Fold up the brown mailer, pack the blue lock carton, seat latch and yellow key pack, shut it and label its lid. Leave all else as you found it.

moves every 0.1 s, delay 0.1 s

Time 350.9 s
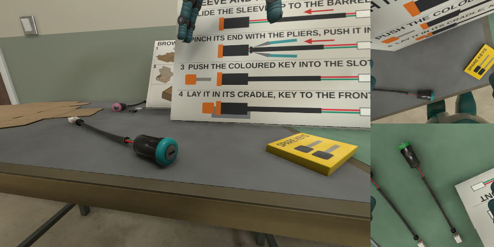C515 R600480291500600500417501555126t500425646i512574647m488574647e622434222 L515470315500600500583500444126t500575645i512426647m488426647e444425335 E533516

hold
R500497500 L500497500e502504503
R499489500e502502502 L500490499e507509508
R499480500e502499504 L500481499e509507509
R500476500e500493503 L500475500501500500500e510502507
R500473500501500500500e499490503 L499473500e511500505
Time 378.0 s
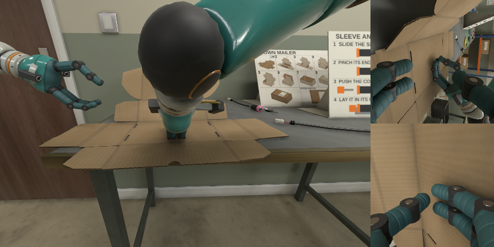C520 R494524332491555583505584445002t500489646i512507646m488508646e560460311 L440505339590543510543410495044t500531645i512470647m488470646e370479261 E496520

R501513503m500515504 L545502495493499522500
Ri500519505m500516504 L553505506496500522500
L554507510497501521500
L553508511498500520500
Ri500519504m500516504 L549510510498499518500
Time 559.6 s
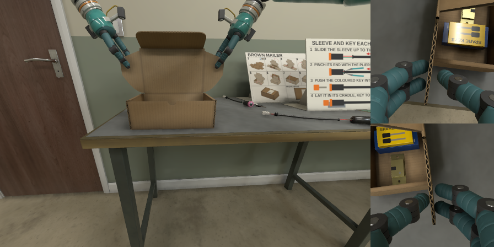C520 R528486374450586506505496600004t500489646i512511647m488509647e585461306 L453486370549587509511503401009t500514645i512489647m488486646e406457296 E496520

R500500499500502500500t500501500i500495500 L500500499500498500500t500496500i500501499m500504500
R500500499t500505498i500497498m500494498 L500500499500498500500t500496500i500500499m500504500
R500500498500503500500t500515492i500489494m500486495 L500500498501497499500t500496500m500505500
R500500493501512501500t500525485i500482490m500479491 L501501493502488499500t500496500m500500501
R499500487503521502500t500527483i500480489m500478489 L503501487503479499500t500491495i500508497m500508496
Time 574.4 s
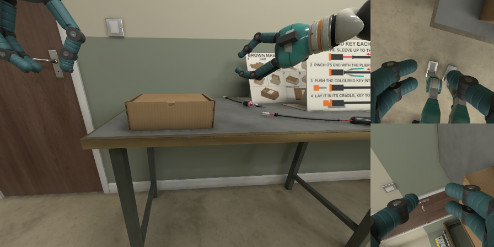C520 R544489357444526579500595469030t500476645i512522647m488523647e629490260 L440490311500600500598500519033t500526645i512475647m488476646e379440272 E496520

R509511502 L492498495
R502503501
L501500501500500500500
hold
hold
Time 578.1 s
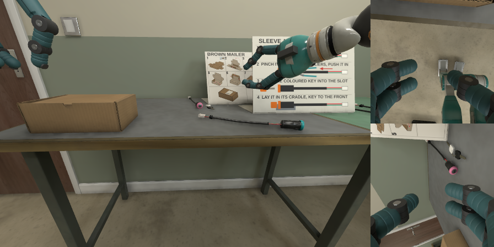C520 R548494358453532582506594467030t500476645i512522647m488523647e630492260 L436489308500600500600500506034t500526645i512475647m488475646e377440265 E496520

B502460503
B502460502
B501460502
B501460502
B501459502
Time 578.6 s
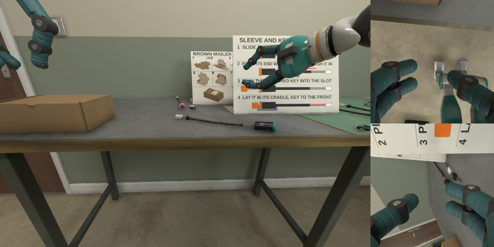C520 R548494358453532582506594467030t500476645i512522647m488523647e628492259 L436489308500600500600500506034t500526645i512475647m488475646e375440265 E496520

B502459502
B502459502
B501459503
B501458503
B501458502
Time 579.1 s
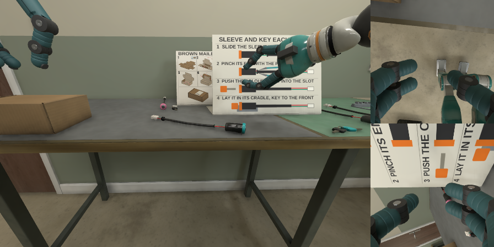C520 R548494358453532582506594467030t500476645i512522647m488523647e628492259 L436489308500600500600500506034t500526645i512475647m488475646e375440265 E496520

B502459502
B502460502
B501460502
B501460502
B501460503
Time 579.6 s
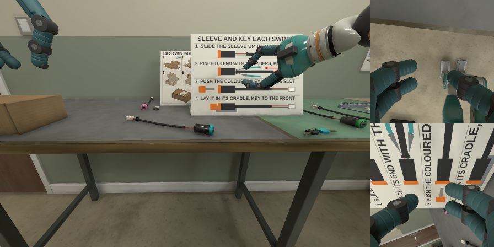C520 R548494358453532582506594467030t500476645i512522647m488523647e631492259 L436489308500600500600500506034t500526645i512475647m488475646e377440265 E496520

B502461502
B502461502
B501462502
B501463502
B501464502
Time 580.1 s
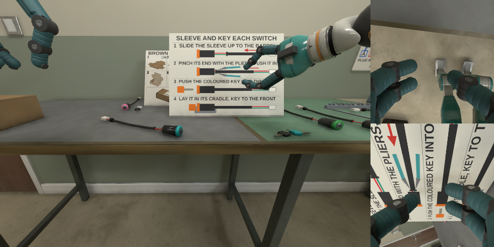C520 R548494358453532582506594467030t500476645i512522647m488523647e628492259 L436489308500600500600500506034t500526645i512475647m488475646e375440265 E496520

B501465502
B501465502
B501466502
B501468502
B501469502
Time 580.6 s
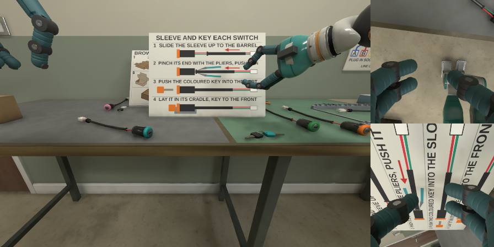C520 R548494358453532582506594467030t500476645i512522647m488523647e628492259 L436489308500600500600500506034t500526645i512475647m488475646e375440265 E496520

B501470502
B501471501
B501472501
B501473501
B501475502
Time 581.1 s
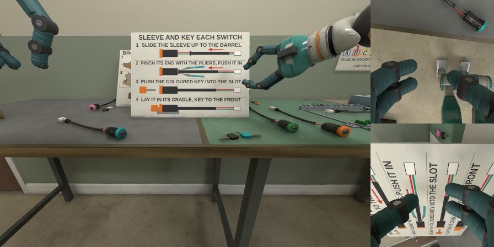C520 R548494358453532582506594467030t500476645i512522647m488523647e630492259 L436489308500600500600500506034t500526645i512475647m488475646e376440265 E496520

B501476502
B501477501
B501479501
B501480501
B501482501
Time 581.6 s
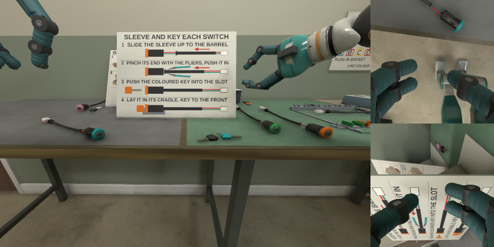C520 R548494358453532582506594467030t500476645i512522647m488523647e628492259 L436489308500600500600500506034t500526645i512475647m488475646e375440265 E496520

B500484501
B500485501
B500486501
B501488501
B501490500
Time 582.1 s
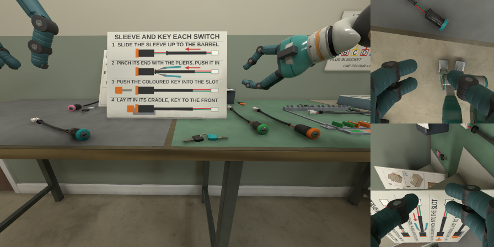C520 R548494358453532582506594467030t500476645i512522647m488523647e628492259 L436489308500600500600500506034t500526645i512475647m488475646e375440265 E496520

B500492500
B500493500
B500495501
B500497500
hold
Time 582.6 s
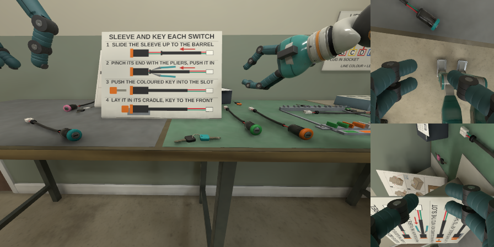C520 R548494358453532582506594467030t500476645i512522647m488523647e628492259 L436489308500600500600500506034t500526645i512475647m488475646e375440265 E496520

B504497501
B514491504
B527483506
B539476508
B546472510
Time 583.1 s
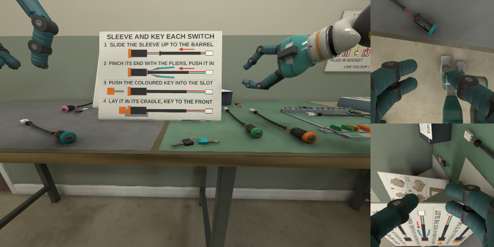C519 R548494358453532582507594467030t500476645i512522647m488523647e629492260 L436489308500600501600500506034t500526645i512475647m488475646e375440266 E496520

B549471510
B546473509
B539477508
B528483507
B515490504
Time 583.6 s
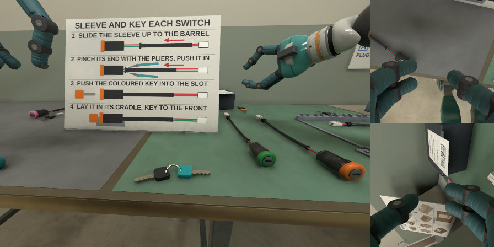C520 R548495358453532582506594467030t500476645i512522647m488523647e628492259 L436489308500600500600500506034t500526645i512475647m488475646e375440265 E496520

hold
hold
hold
hold
hold
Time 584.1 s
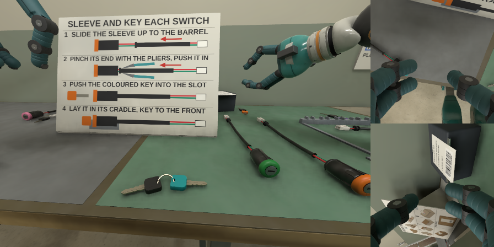C520 R548494358453532582506594467030t500476645i512522647m488523647e628492260 L436489308500600500600500506034t500526645i512475647m488475646e375440266 E496520

hold
hold
R495511505
R491523511
R490528514
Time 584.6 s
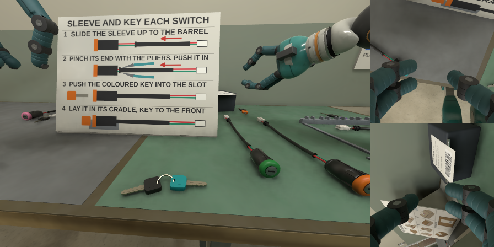C520 R548496359453532582506594467030t500476645i512522647m488523647e627494260 L436489308500600500600500506034t500526645i512475647m488475646e375440265 E496520

R490527514
R490527513
R490525512
R494516507e493506505
Re499499502
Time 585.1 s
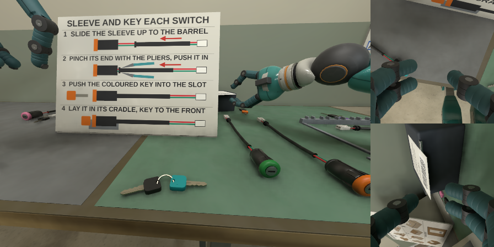C520 R542510366453532582506594467030t500476645i512522647m488523647e619505264 L436489308500600500600500506034t500526645i512475647m488475646e375440265 E496520

hold
hold
hold
hold
R499500511t500505500i500495500m500495500
R497499522
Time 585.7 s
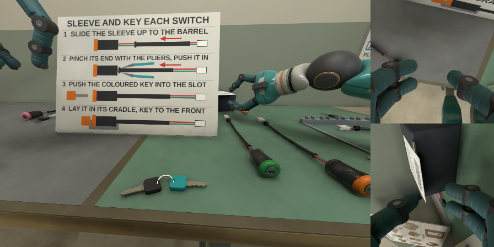C520 R542512367453532582506594467030t500476645i512522647m488523647e619505264 L436489308500600500600500506034t500526645i512475647m488475646e375440265 E496520

R495499525t500505500i500495500m500495500
R495500522t500505500i500495500m500495500
R497500513t500505500i500495500m500495500
Rt500505500i500495500m500495500
Rt500505500i500495500m500495500
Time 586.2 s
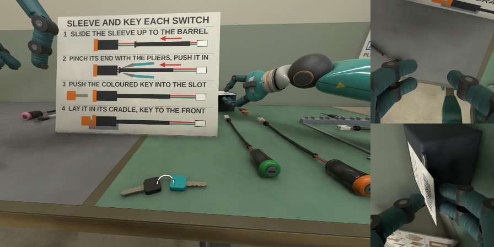C520 R540512377453532582506594467015t500483645i512515647m488516647e614504272 L436489308500600500600500506034t500526645i512475647m488475646e375440265 E496520

Rt500505500i500495500m500495500
Rt500505500i500494500m500495500
Rt500505500i500494500m500495500
Rt500505500i500494500m500495500
Rt500504498i500496498m500496498
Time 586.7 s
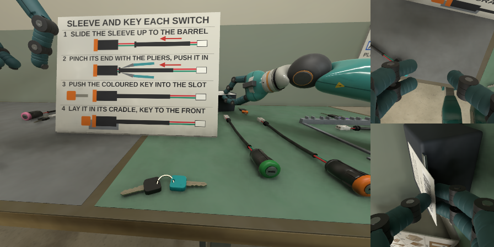C520 R540512377453532582506594467001t500491646i512508647m488509647e614504272 L436489308500600500600500506034t500526645i512475647m488475646e375440265 E496520

Rt500514492i500489494m500488494
Rt500524485i500483490m500481489
Rt500526483i500481489m500479488
Rt500526484
R501500500499500500500t500525484
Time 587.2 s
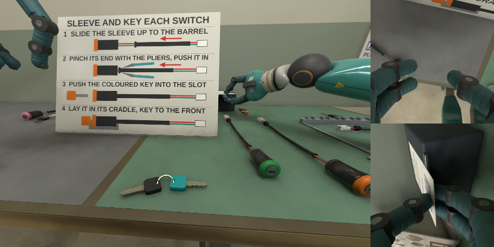C520 R540512378453532582506594467000t500493644i512504645m488506646e614504272 L436489308500600500600500506034t500526645i512475647m488475646e375440265 E496520

R500495501496500499500
R500488502493500498500m500479489
R500481501493500499500
R500477500494500499500
R500474498
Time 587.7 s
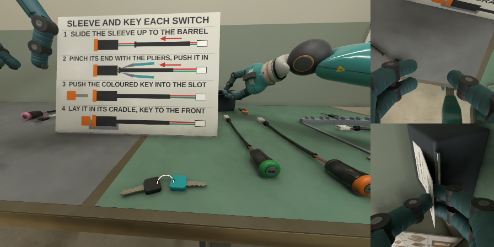C520 R540507378453539579507591460000t500494644i512504645m488506645e615498276 L436489308500600500600500506034t500526645i512475647m488475646e375440265 E496520

R501470495e506480505
R501469494
R501472494
R501482497
hold
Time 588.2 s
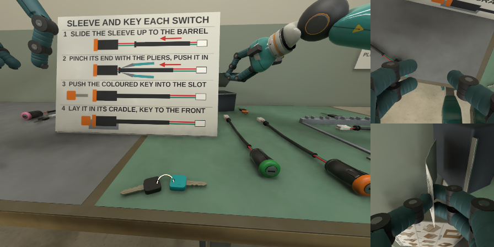C520 R540492376454541578508590457000t500494644i512504645m488506645e617489278 L436489308500600500600500506034t500526645i512475647m488475646e375440265 E496520

hold
R499500500
R500499497t500519489i500485492m500485492
R503492485t500507497i500495498m500495498
R506485471t500499500i500501500m500501500
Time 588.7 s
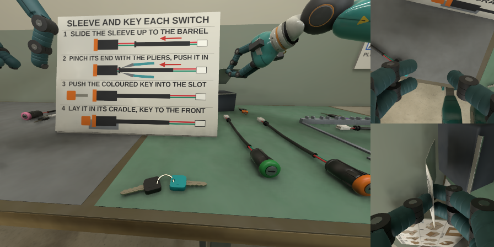C520 R541490375454541578508590457000t500494644i512504645m488506645e618488278 L436489308500600500600500506034t500526645i512475647m488475646e375440265 E496520

R508481464t500499500i500501500m500501500
R508480464
R508480465e520477478
R507482467e518475478
R504489479
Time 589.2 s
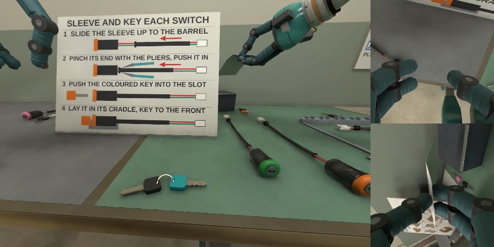C520 R544481357454541578508590457000t500491645i512506646m488507646e628479268 L436489308500600500600500506034t500526645i512475647m488475646e375440265 E496520

Rt500501499i500499499
R499500500
hold
R500500500
hold
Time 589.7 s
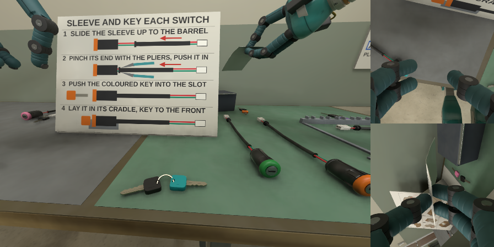C520 R545478352454542578508590457000t500491644i512506645m488507646e630475264 L436489308500600500600500506034t500526645i512475647m488475646e375440265 E496520

Rt500502499i500498500m500499499
hold
B495501499
B484503498
B469506496
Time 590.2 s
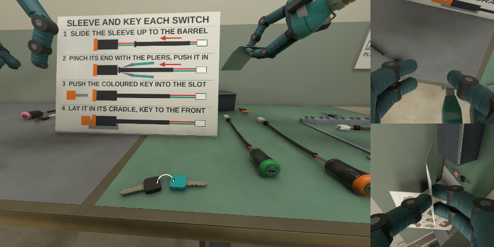C520 R545478352454542578508590457000t500491644i512506646m488507645e630475264 L436489308500600500600500506034t500526645i512475647m488475646e375440265 E496520

Rt500502499 B456508494
Rm500499500 B447510493
B443510492
B442511492
Rt500503499i500499499 B444510492
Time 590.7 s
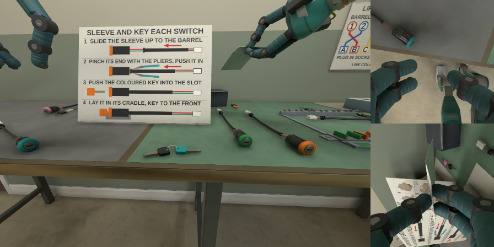C520 R545478352454541578508590457000t500492644i512506646m488507646e630475264 L436489308500600500600500506034t500526645i512475647m488475646e375440265 E496520

B452509493
Rm500498500 B462507495
Ri500498499 B475505497
B489502498
Rm500498499
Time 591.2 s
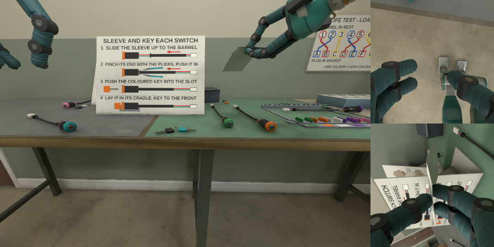C520 R545478352454541578508590458000t500492644i512506646m488507646e630476265 L436489308500600501600500506034t500526645i512475647m488475646e375440266 E496520

B502502500
B501504500
B500506500
B500508500
B500510499
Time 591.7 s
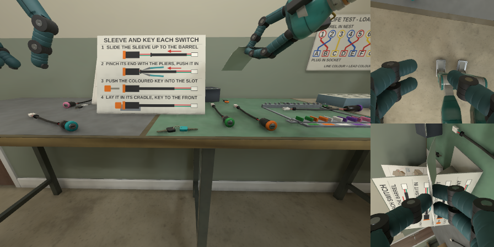C520 R545478352454542578508590457000t500492644i512506645m488507646e630475264 L436489308500600500600500506034t500526645i512475647m488475646e375440265 E496520

B500511499
Rm500498499 B500513499
B500515499
Ri500497499 B500516499
B500518499
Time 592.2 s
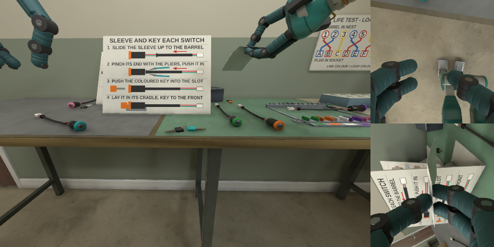C520 R545478352454541578508590457000t500492644i512506645m488507646e630475264 L436489308500600500600500506034t500526645i512475647m488475646e375440265 E496520

B500519499
B500521498
B501523498
B501524498
B501525498
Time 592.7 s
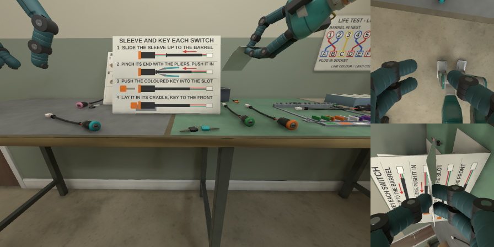C520 R545478352454541578508590457000t500492644i512506645m488507646e630475264 L436489308500600500600500506034t500526645i512475647m488475646e375440265 E496520

B500526498
B500528498
Rt500503499 B501530498
B501531498
B501532498
